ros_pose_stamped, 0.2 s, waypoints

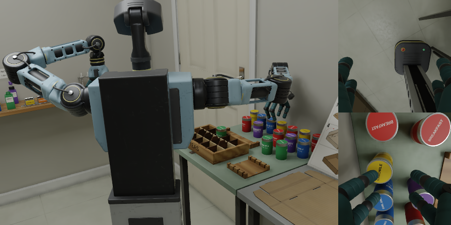R 500 -555 110, 0 2 -100, -50 86 2, 44, tips 19 -30 131, 19 30 131, -19 30 130, -19 -30 131. L 346 221 293, 0 0 -100, 0 -100 0, 112, tips 19 66 131, 19 -66 131, -19 -66 131, -19 66 131. Base. Camera -1002 -151 649, 95 6 -31, 5 -100 -7
right_pose: {position: {x: 0.4995, y: -0.5551, z: 0.1100}, orientation: {x: -0.261, y: 0.965, z: 0.012, w: 0.001}}
right_gripper: {position: 0.0437}
right_thumb: {thumb_x: 0.0189, thumb_y: -0.0301, thumb_z: 0.1306}
right_index: {index_x: 0.0186, index_y: 0.0297, index_z: 0.1307}
right_middle: {middle_x: -0.0186, middle_y: 0.0295, middle_z: 0.1305}
right_ring: {ring_x: -0.0186, ring_y: -0.0298, ring_z: 0.1306}
left_pose: {position: {x: 0.3457, y: 0.2213, z: 0.2930}, orientation: {x: -1.000, y: 0.000, z: 0.000, w: 0.000}}
left_gripper: {position: 0.1117}
left_thumb: {thumb_x: 0.0186, thumb_y: 0.0661, thumb_z: 0.1310}
left_index: {index_x: 0.0186, index_y: -0.0661, index_z: 0.1310}
left_middle: {middle_x: -0.0186, middle_y: -0.0661, middle_z: 0.1310}
left_ring: {ring_x: -0.0186, ring_y: 0.0661, ring_z: 0.1310}
base: {forward: 0.0000, left: 0.0000, turn_left: 0.000}

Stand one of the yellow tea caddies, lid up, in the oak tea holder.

right_pose: {position: {x: 0.5068, y: -0.5828, z: 0.1020}, orientation: {x: -0.258, y: 0.966, z: 0.003, w: 0.001}}
right_gripper: {position: 0.0443}
right_thumb: {thumb_x: 0.0189, thumb_y: -0.0303, thumb_z: 0.1306}
right_index: {index_x: 0.0186, index_y: 0.0307, index_z: 0.1308}
right_middle: {middle_x: -0.0186, middle_y: 0.0297, middle_z: 0.1305}
right_ring: {ring_x: -0.0186, ring_y: -0.0303, ring_z: 0.1306}
left_pose: {position: {x: 0.3460, y: 0.2217, z: 0.2927}, orientation: {x: -1.000, y: 0.000, z: 0.001, w: 0.000}}
base: {forward: -0.0005, left: -0.0009, turn_left: 0.001}
